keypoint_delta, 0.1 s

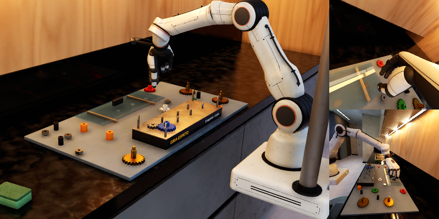R -13 634 1996, 1 100 -1, -1 1 100, 27, tips 21 42 177, 34 90 178, 9 90 177, -14 57 93, -31 56 84. Base. Camera 736, 2 36 93, 100 -5 0

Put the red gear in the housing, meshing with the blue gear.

R492506563500501507496500498t500500499i500500500m500500500r500500499l500500500 B500500500
